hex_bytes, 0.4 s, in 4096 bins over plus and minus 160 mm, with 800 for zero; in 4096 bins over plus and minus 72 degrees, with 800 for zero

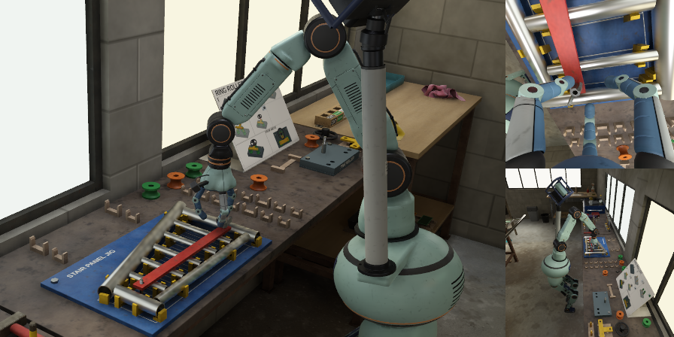R -41 807 1608, 0 100 1, -35 0 94, 53, tips 0 -34 146, 29 17 146, -30 17 146. Base. Camera 1707, 3 38 92, 100 -7 0

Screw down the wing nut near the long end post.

75B9C3808800800800A1A80080D805800800800800800800800800800
